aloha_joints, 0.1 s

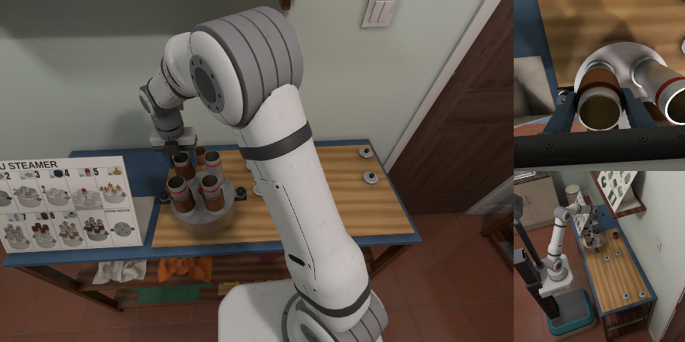R joints -35 29 98 0 54 38, 503 315 214, 0 -1 -100, -4 -100 1, 57. Torso joints 506. Base. Camera 0 143 753, 64 -6 -77, -10 -100 0
[-0.620, 0.503, 1.710, -0.002, 0.936, 0.663, 0.52, 0.506, 0.000, 0.000, 0.000]

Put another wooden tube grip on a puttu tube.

[-0.619, 0.539, 1.736, -0.001, 0.872, 0.662, 0.42, 0.506, 0.000, 0.000, 0.000]
